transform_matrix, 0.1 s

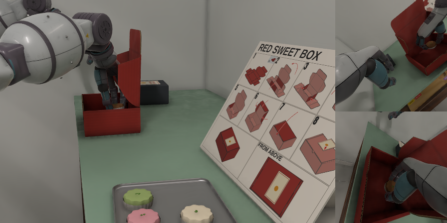R 725 141 67, 12 -10 -99, 45 89 -3, 45, tips 22 23 153, 30 89 154, 5 89 154. L 649 409 173, 16 -3 -99, -96 22 -16, 24, tips 21 -36 153, 30 -80 154, 5 -80 154. Base. Camera 616 -917 318, 25 94 -25, 97 -25 0
right matrix: -0.884 0.453 0.117 0.725 0.444 0.891 -0.095 0.141 -0.147 -0.033 -0.989 0.067; gripper: 0.045; thumb: 0.022 0.023 0.153; index: 0.030 0.089 0.154; middle: 0.005 0.089 0.154
left matrix: -0.218 -0.962 0.161 0.649 -0.976 0.216 -0.033 0.409 -0.003 -0.165 -0.986 0.173; gripper: 0.024; thumb: 0.021 -0.036 0.153; index: 0.030 -0.080 0.154; middle: 0.005 -0.080 0.154
base: 0.000 0.000 0.000

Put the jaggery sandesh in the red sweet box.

right matrix: -0.882 0.454 0.126 0.737 0.446 0.891 -0.090 0.140 -0.153 -0.023 -0.988 0.042; gripper: 0.031; thumb: 0.022 0.032 0.152; index: 0.030 0.084 0.153; middle: 0.005 0.087 0.154
left matrix: -0.219 -0.962 0.162 0.649 -0.976 0.216 -0.034 0.409 -0.002 -0.166 -0.986 0.173; index: 0.030 -0.079 0.154
